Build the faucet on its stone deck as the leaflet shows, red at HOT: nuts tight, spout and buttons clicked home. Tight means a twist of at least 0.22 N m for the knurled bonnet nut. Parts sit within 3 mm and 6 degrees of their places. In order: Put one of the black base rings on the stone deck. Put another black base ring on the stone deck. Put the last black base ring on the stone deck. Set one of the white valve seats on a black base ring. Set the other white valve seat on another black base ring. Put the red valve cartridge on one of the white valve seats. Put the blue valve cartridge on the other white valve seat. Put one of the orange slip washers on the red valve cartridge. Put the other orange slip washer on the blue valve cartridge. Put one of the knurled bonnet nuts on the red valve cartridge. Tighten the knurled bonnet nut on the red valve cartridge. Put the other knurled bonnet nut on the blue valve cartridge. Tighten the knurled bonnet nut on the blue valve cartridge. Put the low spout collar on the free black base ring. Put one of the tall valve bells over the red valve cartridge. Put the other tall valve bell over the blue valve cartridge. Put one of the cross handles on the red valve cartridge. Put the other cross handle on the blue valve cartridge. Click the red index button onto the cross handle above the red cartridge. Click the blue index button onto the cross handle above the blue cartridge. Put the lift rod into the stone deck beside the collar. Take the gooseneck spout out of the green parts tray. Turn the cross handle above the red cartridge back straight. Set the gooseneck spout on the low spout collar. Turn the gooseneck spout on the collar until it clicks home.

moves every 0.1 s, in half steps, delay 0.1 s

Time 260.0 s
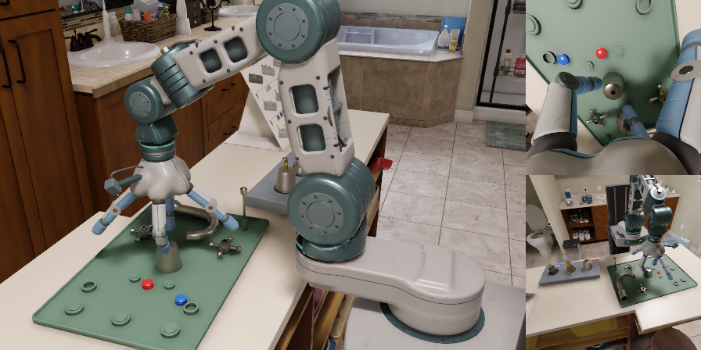C526 R453629459500600500495500600057t500462657i624500638m500538657r376500638e511529433

R500538500
R500532500
R502524501
hold
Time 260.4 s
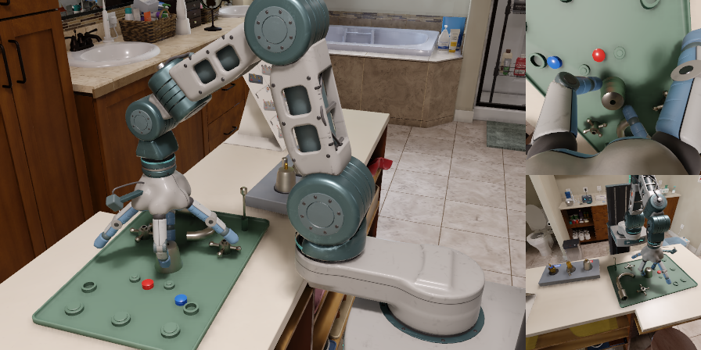C526 R452636459500600500495500600057t500462657i624500638m500538657r376500638e507530435

hold
R500500500
hold
Rt500506500m500495500
Rt500512500m500489500
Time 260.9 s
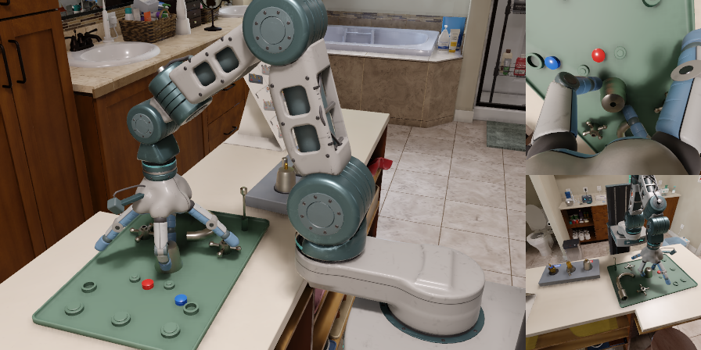C526 R453637459500600500495500600057t500462657i624500638m500538657r376500638e506530435

Rt500512500m500489500
Rt500502499m500497499
Rt500503498i497500503m500493497r503500503
Rt500508495i495500504m500486493r505500505
Rt500511495i493500506m500482492r507500506
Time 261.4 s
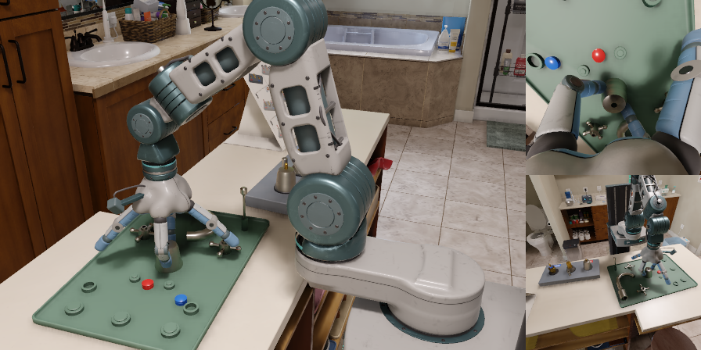C526 R453637459500600500495500600041t500471657i623500638m500530657r376500638e506530435

Ri493500505m500484493r507500505
Rt500510496i493500505m500483493r507500505
Ri493500505r507500505
Ri493500505r507500505
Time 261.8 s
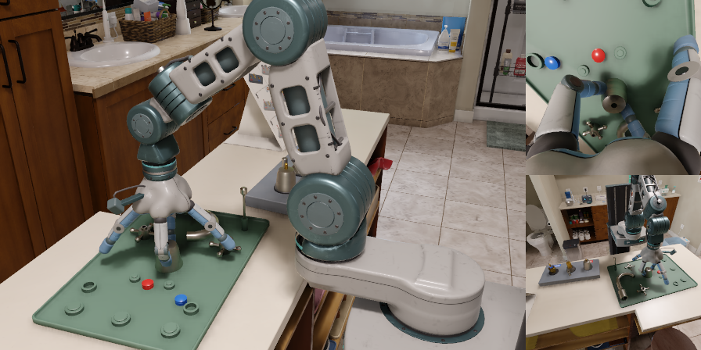C526 R453637459500600500495500600037t500472656i616500645m500528656r385500645e506530435

R500496500i493500505r507500505
R500482500i493500504r507500505
R500462500i493500504r507500504
R500436500i493500504r507500504
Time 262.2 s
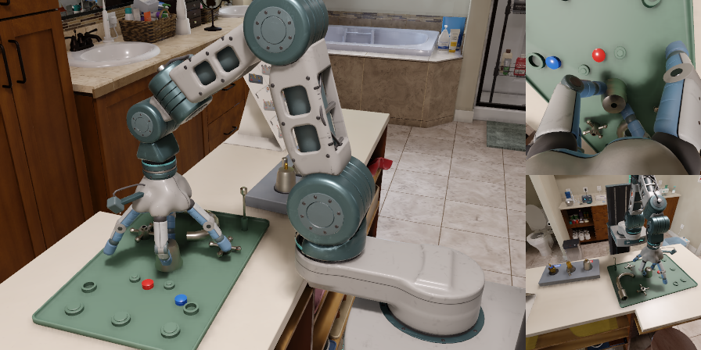C526 R453636459500600500495500600037t500472656i608500650m500528656r392500651e507530435

R503414504
R513402518i495500503r505500502
R526404536i495500503
R542424558
